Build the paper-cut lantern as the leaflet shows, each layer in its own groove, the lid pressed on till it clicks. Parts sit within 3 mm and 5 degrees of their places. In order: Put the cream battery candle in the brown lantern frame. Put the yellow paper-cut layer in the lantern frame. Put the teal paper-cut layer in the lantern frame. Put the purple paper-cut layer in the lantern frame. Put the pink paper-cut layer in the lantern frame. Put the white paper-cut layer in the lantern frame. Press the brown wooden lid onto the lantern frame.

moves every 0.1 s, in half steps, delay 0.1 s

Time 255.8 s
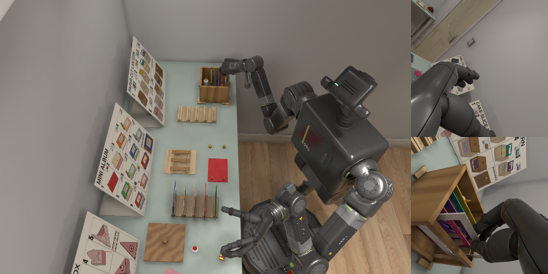C552 R539809597494580560401490504000t515542624i525553625m506554625r490543556l478542551e596819519 L521723345400500505505505600096t515512623i521394624m504394625r487393622l472396602e597795345

R500514497
hold
hold
R500498497
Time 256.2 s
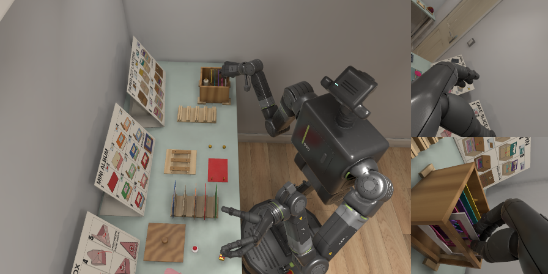C552 R539813597494580560401490504000t515542624i525553625m506554625r490543556l478542551e597820516 L521723345400500505505505600096t515512623i521394624m504394625r487393622l472396602e597795345

hold
Rt502514495i498494498m500494497
Rt501503499i499499499m500498499
Rt500499500i500501500m500501500
R499496499t500499500i500501500m500501500
Rt500498500i500502500m500502500
Rt500498500i500502500m500503500
Ri500502500
Rt500498500i500502500m500501500r500499502l500499501
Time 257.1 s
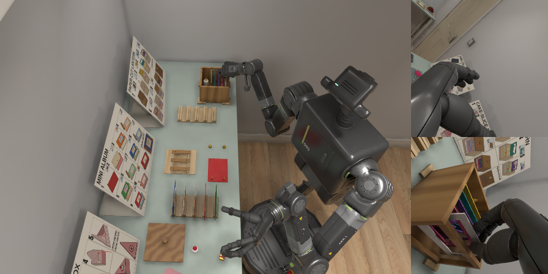C552 R539812597494580560401490504002t515539625i525555625m506556625r490543556l478542551e597820516 L521723345400500505505505600096t515512623i521394624m504394625r487393622l472396602e597795345

Rt500498500m500499500r500497504l501498505
R500496497i499501500r500499505l500499503
R500494497r500499503l501498506
R500486497r500500502
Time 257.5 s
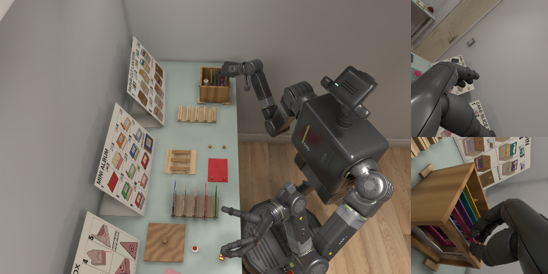C552 R539812597494580560401490504006t515537625i525557625m506558625r490541559l478540554e597820517 L521723345400500505505505600096t515512623i521394624m504394625r487393622l472396602e597795345

R499472496r500500502
R496444490r500500502l500500502e481490526
R486430474500496500500r500500502e475486529
R465448443500488500500m500501500r500500502e477494508
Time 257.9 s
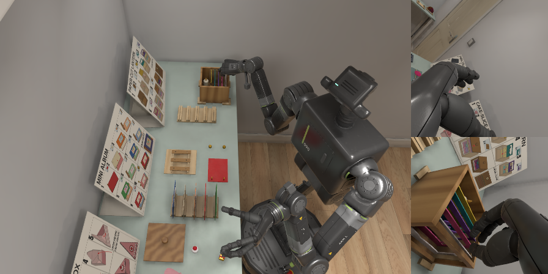C552 R538807596494579560401490504006t514536625i524558625m506557625r490541562l478539558e596819519 L521723345400500505505505600096t515512623i521394624m504394625r487393622l472396602e597795345

R447478415501482499500r500500502l501500501e483504483
R440498402501482499500r500500502
R439502401501480499500
R440504402499480499500r500499501
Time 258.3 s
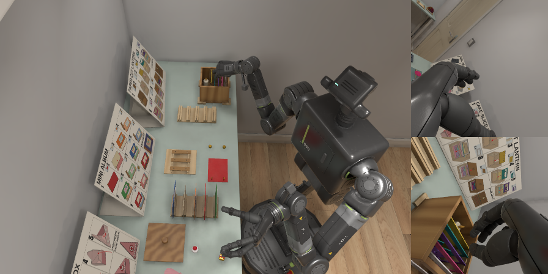C552 R529800582488579560401490494006t514536625i524558625m506558625r490541565l479539560e592819518 L521723345400500504504505600096t515512623i521394624m504394625r487393622l472396602e597795345

R440504402499480499500
R439502401500480500500e480508464
R439502401501480499500e477506464
R441504401501480499500e477504467
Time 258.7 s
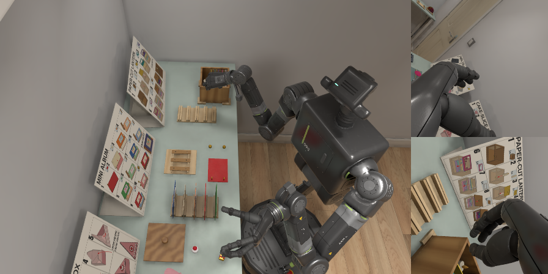C552 R516802562481579558402491480006t514536625i524558625m506558625r490540566l479539560e589821511 L520723345400500505504505600096t515512623i521394624m504394625r487393622l472396602e597795345

R441504401501480499500e483502480
R441502401500480500500e492498500
R444502401500480500500e486496500
R449504400499480499500e479498484
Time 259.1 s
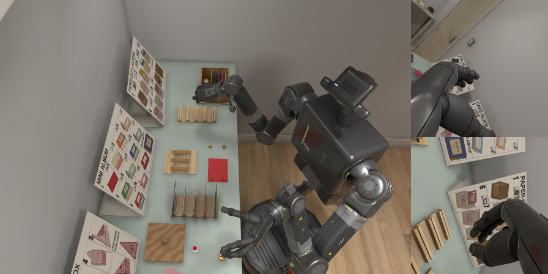C552 R503802541474579556406493466006t515536625i524558625m506558625r490540566l479539560e585821507 L520723344400500505504505600096t515512623i521394624m504394625r487393622l472396602e597795345

R450504398499478499500e471498472
R450502396500478500500e476494492
R454504394500480500500e477494502
R460504394501480499500e473494489
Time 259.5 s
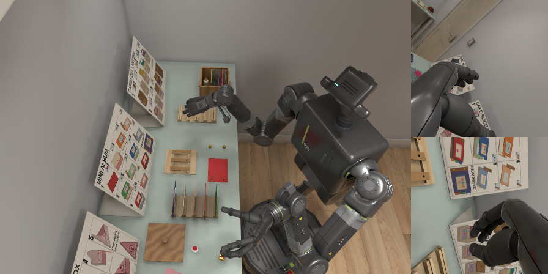C552 R492804520467579552412494453006t515536625i524558625m506558625r490540566l479539560e580820504 L520723344400500504504505600096t515512623i521394624m504394625r487393622l472396602e597795345

R463504394500478500500e471496470
R466502392500478500500e471494472
R470502390500480500500e469490494
R473502390499480499500
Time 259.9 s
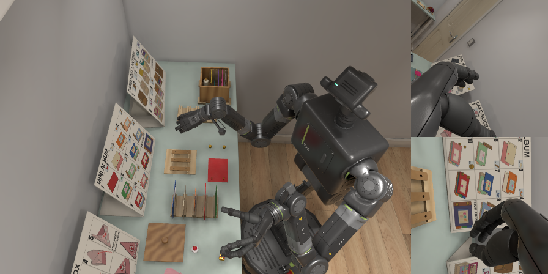C552 R483805498460579547420495440006t515536625i524558625m506558625r490540566l479539560e574819500 L520723344400500504504505600096t515512623i521394624m504394625r487393622l472396602e597795345

R477504392499480499500
R479504388499478499500e467488479
R483504386501478499500e465484486
R486502389501480499500
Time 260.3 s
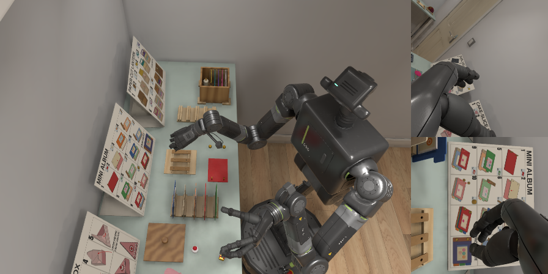C552 R477806474455579541429496429006t515536625i524558625m506558625r490540566l479539560e567817496 L520723344400500504504505600096t515512623i521394624m504394625r487393622l472396602e597795345

R488502389500480500500e467484474
R493502388499478499500e465482478
R496502388499478499500e461478485
R498502388499480499500e462476475
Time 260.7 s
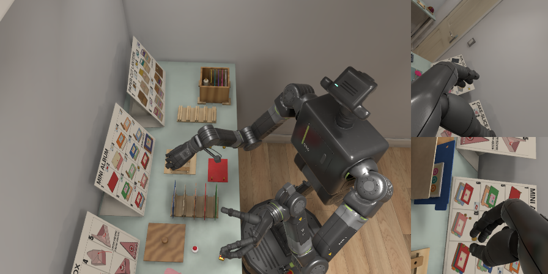C552 R474807454451579536439498421006t515536625i524558625m506558625r490540566l479539560e560813491 L520723344400500504504505600096t515512623i521394624m504394625r487393622l472396602e597795345

R501502388500480500500e461472476
R501502385500480500500e458470474
R503502387500480500500e451462478
R501502388499480499500e451456475
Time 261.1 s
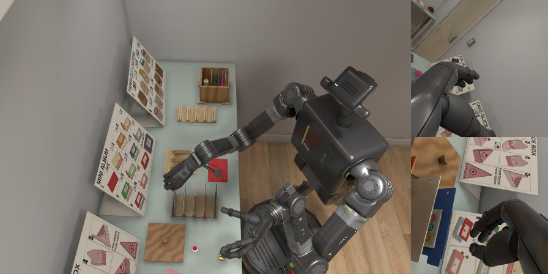C552 R473808427447580528452499412006t515536625i524558625m506558625r490540566l479539560e551807486 L520723344400500504504505600096t515512623i521394624m504394625r487393622l472396602e597795345

R500502390499480499500e451450469
R501502388499478499500e451444463
R503502390499480499500e463448452
R501502391499480499500
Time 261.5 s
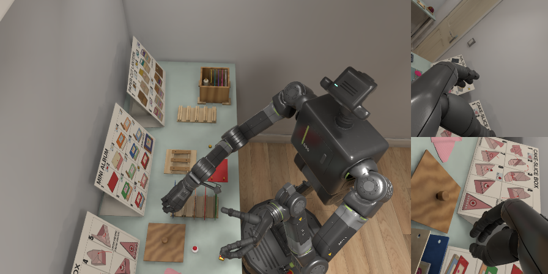C552 R473809403444580521465500406007t515536625i524558625m506558625r490540566l479539560e541797479 L520723344400500504504505600096t515512623i521394624m504394625r487393622l472396602e597795345

R502502401499482499500
R502500426499486499500
R501498455499490499500
R500498480
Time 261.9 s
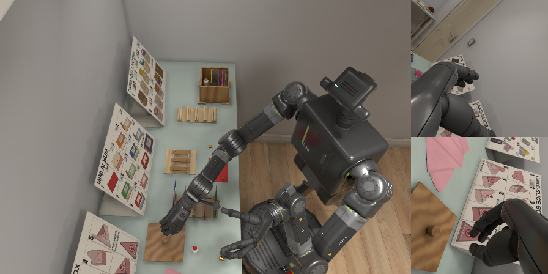C552 R472810383443581515476501403007t515536625i524558625m506558625r490540566l479539560e538789466 L520723344400500504504505600096t515512623i521394624m504394625r487393622l472396602e597795345

hold
hold
hold
hold
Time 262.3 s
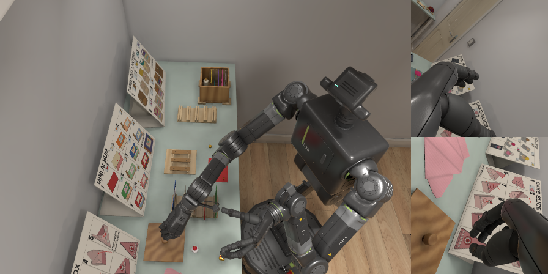C552 R472810380443581513478500402007t515536625i524558625m506558625r490540566l479539560e538788464 L520723344400500505505505600096t515512623i521394624m504394625r487393622l472396602e597795345

hold
R503498503
R503498506
hold
R501498504
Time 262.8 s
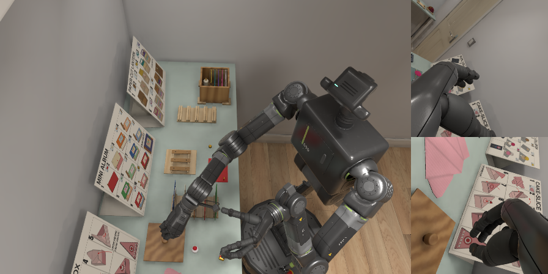C552 R472810380443581513478500402007t515536625i524558625m506558625r490540566l479539560e538788465 L520723344400500505505505600096t515512623i521394624m504394625r487393622l472396602e597795345

hold
hold
R501506501t500494500i500505500m500505500
R503516503t500489500i500511500m500511500
R503528503t501484500i500515500m500515500
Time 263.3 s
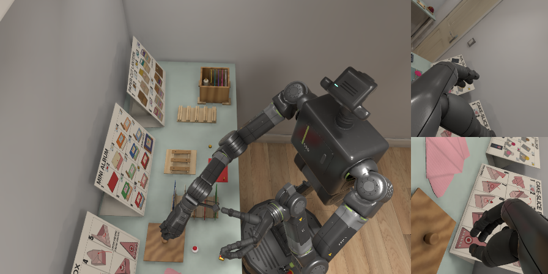C552 R472811380443581513478500402012t514534625i524560625m506560625r490540566l479539560e538789465 L520723344400500505505505600096t515512623i521394624m504394625r487393622l472396602e597795345

R501532501i500512500m500512500
R501534501
R503534500
R503536503t500499500
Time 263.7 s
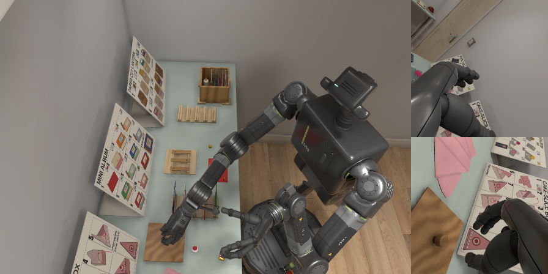C552 R473818381443581513478500402039t515520625i524574625m506574625r490540566l479539560e540791465 L520723344400500505505505600096t515512623i521394624m504394625r487393622l472396602e597795345

R501534501
R500536503
R496536504
R491536505
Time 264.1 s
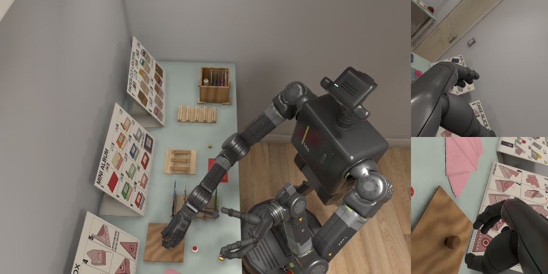C552 R472826381443581513478500402040t515519625i524574625m506575625r490540566l479539560e542793465 L520723344400500505505505600096t515512623i521394624m504394625r487393622l472396602e597795345

R487536504
R487536504
R490534504
R493530504
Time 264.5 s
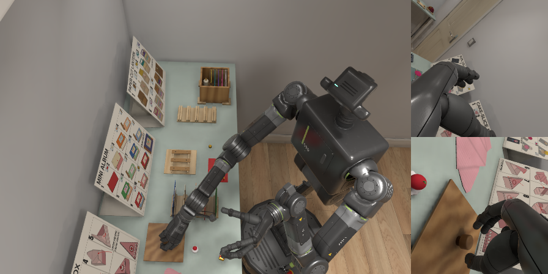C552 R470834381443581513478500402040t515519625i524574625m506575625r490540566l479539560e543794464 L520723344400500505505505600096t515512623i521394624m504394625r487393622l472396602e597795345

R496528504
R497516503
hold
hold
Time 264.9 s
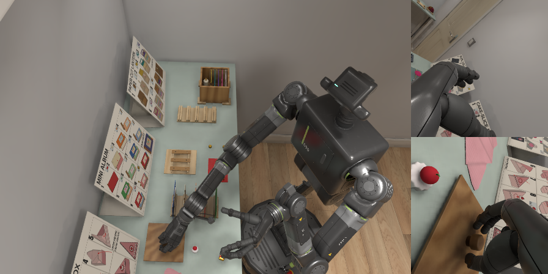C552 R469839381443581513478500402040t515519625i524574625m506575625r490540566l479539560e543794463 L520723344400500505505505600096t515512623i521394624m504394625r487393622l472396602e597795345

Rt500503500i500497500m500498500
Rt500506500i500495500m500496500
Ri500495500m500496500
Rt500505500i500495500m500496500
Rt500504500i500495500m500496500
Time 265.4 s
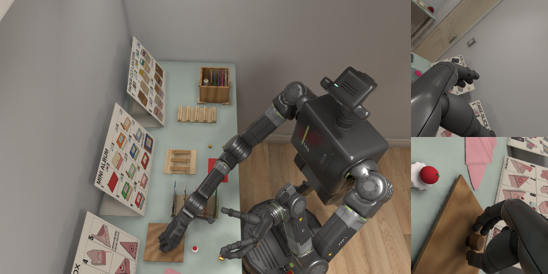C552 R469839381443581513478500402031t515524625i524569625m506571625r490540566l479539560e543794463 L520723344400500505505505600096t515512623i521394624m504394625r487393622l472396602e597795345

Rt500504500i500495500m500496500
Rt500505500i500495500m500496500
Rt499500500i500495500m500496500
Ri500499500m500496501
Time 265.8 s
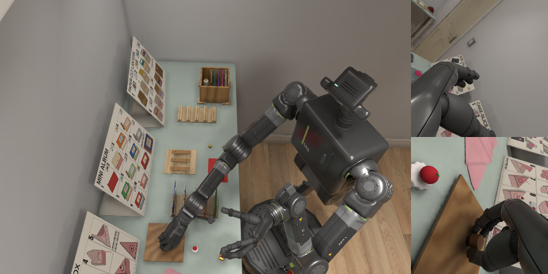C552 R469839381443581513478500402023t515527625i524565626m506567625r490540566l479539560e543794463 L520723344400500505505505600096t515512623i521394624m504394625r487393622l472396602e597795345

Rm500496500
Rm500495500
Rt500505499i500497499m500498499
Rt501512497i499494498m500496498r500500498l500500498
Rt502519495i499491498m500493497r500500497
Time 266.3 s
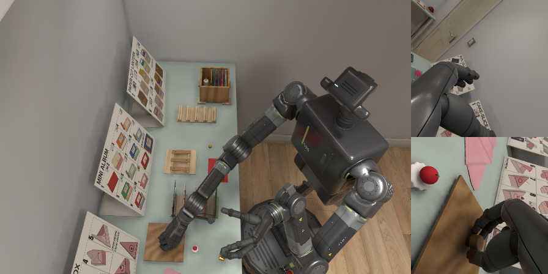C552 R469839381443581513478500402022t515526625i524563626m506562626r490540566l479539560e543794463 L520723344400500505505505600096t515512623i521394624m504394625r487393622l472396602e597795345

R500494503t502521494i498490497m500492496l501500497
R501480501r500500497l501501497
R501462501m500491496r500500497
R501432501t501517495m500492497l500500498
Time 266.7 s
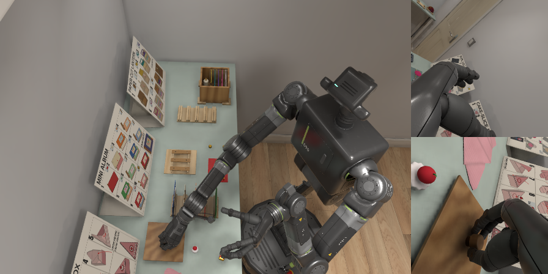C552 R469837381443581513478500402019t515529624i524563625m506562625r490540562l479540556e543794463 L520723344400500505505505600096t515512623i521394624m504394625r487393622l472396602e597795345

R501408501t501515496i499492498m500493498r500500497l500500498
R501396501t501517495i499491497m499492497l500500498
R501396501t502519494i499490497r500501497l500501498
R501396504m499491496l500501498
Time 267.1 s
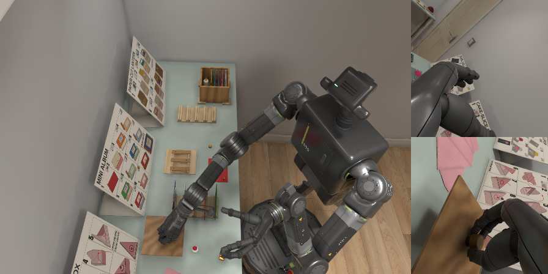C552 R469822381443581513478500402019t515528625i524562626m507562625r490540559l479540554e540791465 L520723344400500505505505600096t515512623i521394624m504394625r487393622l472396602e597795345

R504398513r500501498l500501498
R513424546r500501499
R521452580
R526480605
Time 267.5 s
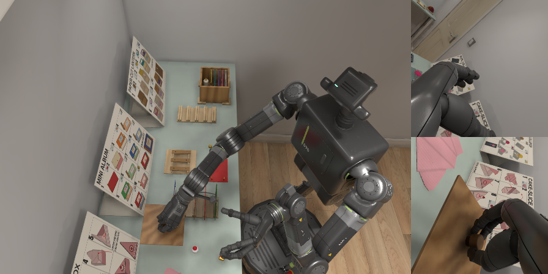C552 R470802387442581513479500402018t515529624i524562626m506562625r490541557l478541552e536786468 L520723344400500505505504600096t515512623i521394624m504394625r487393622l472396602e597795345

R527492612r499501499l500501499
R528500614
R529502611
R530502612
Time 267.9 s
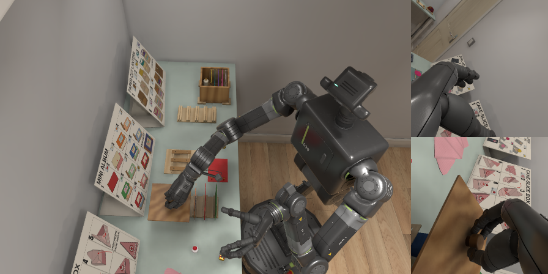C552 R475800407442581512479500402018t515529624i524562626m506562625r490542556l478542551e537793487 L520723344400500505505505600096t515512623i521394624m504394625r487393622l472396602e597795345

R528502614
R527500612
R529500611
R530500612
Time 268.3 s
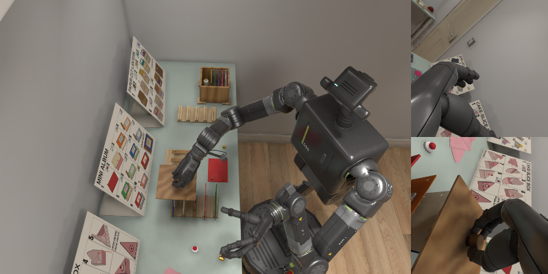C552 R482800432442581512479500402018t515529624i524562626m506562625r490542556l478542551e542796508 L520723344400500505505505600096t515512623i521394624m504394625r487393622l472396602e597795345

R530502612
R528502614
R529500611500502500500
R529500611
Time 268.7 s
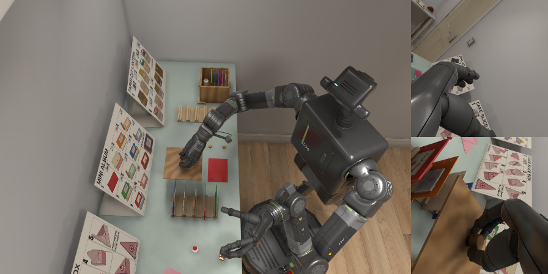C552 R487801455442581512479500402018t515529624i524562626m506562625r490542556l478542551e551793531 L520723344400500505505505600096t515512623i521394624m504394625r487393622l472396602e597795345

R530500610
R527500607
R527498598e583460570
R527496598e595518531
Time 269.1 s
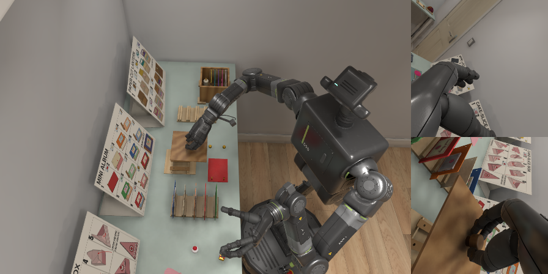C552 R493801478442581512478499402018t515529624i524562626m506562625r490542556l478542551e567780554 L520723345400500505505505600096t515512623i521394624m504394625r487393622l472396602e597795345

R529500605e603542512
R529500611e602534508
R530502612e593524505
R529500611
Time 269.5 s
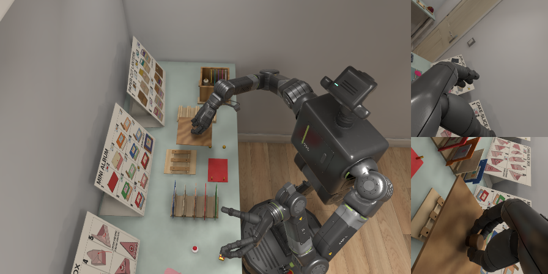C552 R498801496442581512478499402018t515529624i524562626m506562625r490542556l478542551e587784559 L520723344400500505505505600096t515512623i521394624m504394625r487393622l472396602e597795345

R529502611
R527502610
R529502611
R527502610
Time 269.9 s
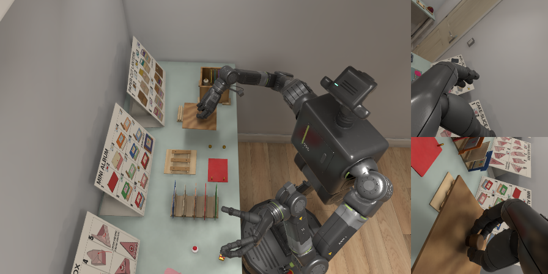C552 R505801522442580512478499402018t515529624i524562626m506562625r490542556l478542551e603788559 L520723345400500505505505600096t515512623i521394624m504394625r487393622l472396602e597795345

R529502611
R529504611
R529504608
R527502610t501519494i498489496r500501500
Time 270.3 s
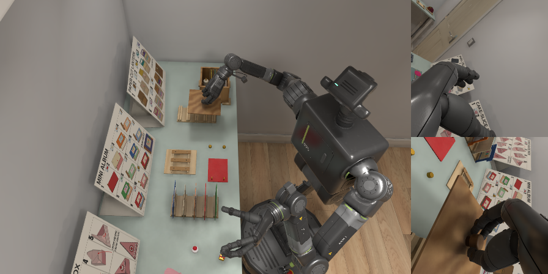C552 R511801545442580513478500402018t515529624i524562626m506562625r490542556l478542551e611788557 L521723345400500505505505600096t515512623i521394624m504394625r487393622l472396602e597795345

R527502607
R529502608
R529502608
R527500607
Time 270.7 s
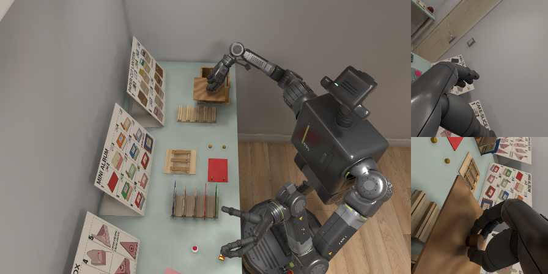C552 R516802565442581513478499402018t515529624i524562625m506562625r490543556l478542551e613787558 L521723345400500505505505600096t515512623i521394624m504394625r487393622l472396602e597795345

R527500607e484468521
R527504604e480464522
R526506600e474464522
R518516571
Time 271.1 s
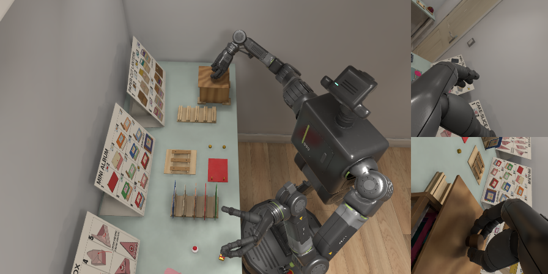C552 R523802591442580512478499402018t515529624i524562625m506562625r490543556l478542551e610781562 L521723345400500505505505600096t515512623i521394624m504394625r487393622l472396602e597795345

R510526537
R504522510
hold
hold
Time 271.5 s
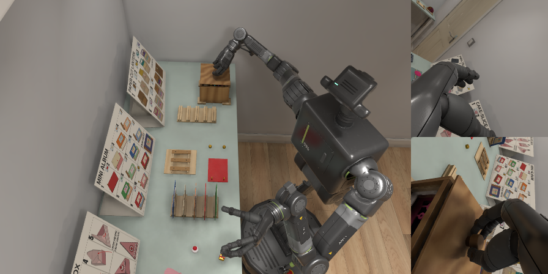C552 R525807599442581513478500402018t515529624i524562625m506562625r490543556l478542551e607778564 L521723345400500505505505600096t515512623i521394624m504394625r487393622l472396602e597795345

R500498497
hold
hold
R497500497500500497500
R496502496499502496500
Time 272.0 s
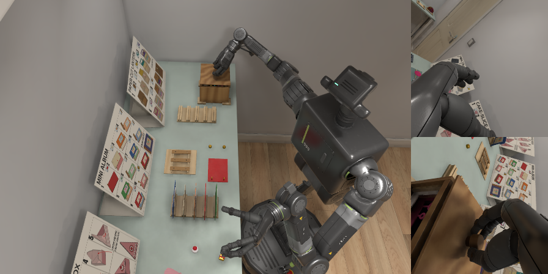C552 R525807599443581513478500402018t515529624i524562625m506562625r490543556l478542551e607778563 L521723345400500505505505600096t515512623i521394624m504394625r487393622l472396602e597795345

R496506496499502496500
R499508496
R499508496499502499500
R500508497499502499500
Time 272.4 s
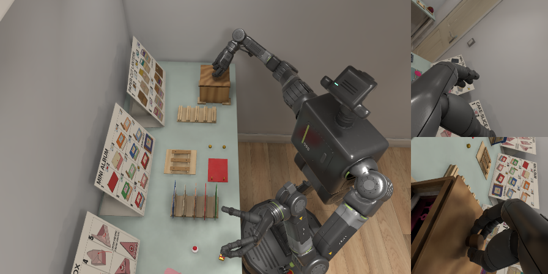C552 R524809598445582513477500403018t515529624i524562625m506562625r490543556l478542551e606778564 L521723345400500505505505600096t515512623i521394624m504394625r487393622l472396602e597795345

R500510497
R500508497t503519494m500492497
R500496497
hold
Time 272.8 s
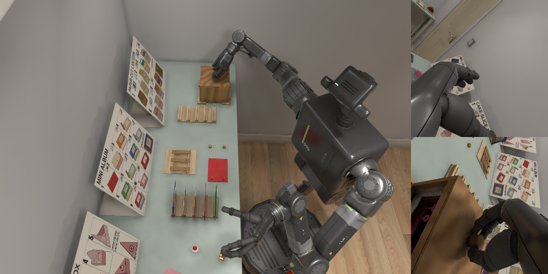C552 R524810598445582513476499403018t514528624i524562625m506562625r490543556l478542551e606779563 L521723345400500505505505600096t515512623i521394624m504394625r487393622l472396602e597795345

hold
hold
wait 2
Rt503520494i497489497
R499500499t504529489i497484494m499487494
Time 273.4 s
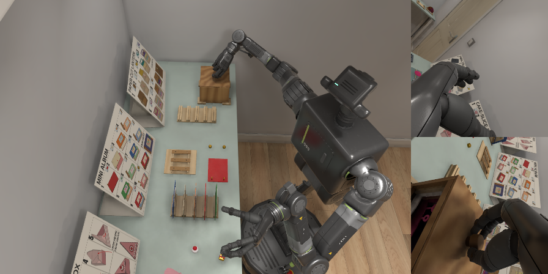C552 R524810598445583513476499403018t515529624i524562625m506562625r490543556l478542551e606779563 L521723345400500505505505600096t515512623i521394624m504394625r487393622l472396602e597795345

R499502499t505531488i497483494
R499506499m500486494
R500510497t505531488i497482494m500486494
R500514497i497482493
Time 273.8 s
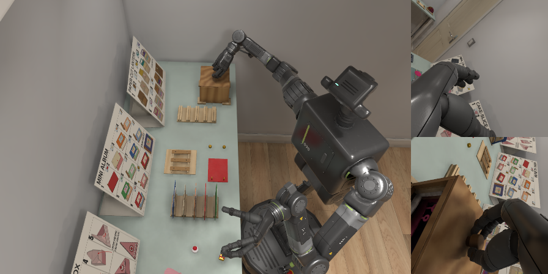C552 R524810598445582513476499403018t515529624i524562625m506562625r490543556l478542551e606779563 L521723345400500505505505600096t515512623i521394624m504394625r487393622l472396602e597795345

R500518500t505532487
R500524500
R500526500
R500528500t504532487i497485494m499486493
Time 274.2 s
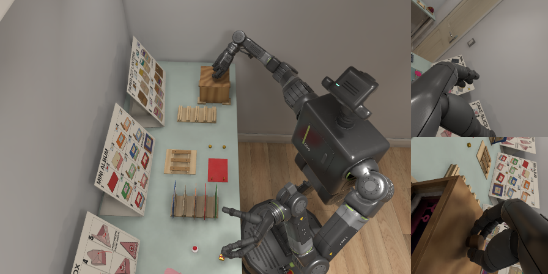C552 R524811598444582513476499403018t515528624i524561625m506561625r490543556l478542551e605779563 L521723344400500505505505600096t515512623i521394624m504394625r487393622l472396602e597795345

R499500501500500497500
hold
hold
hold
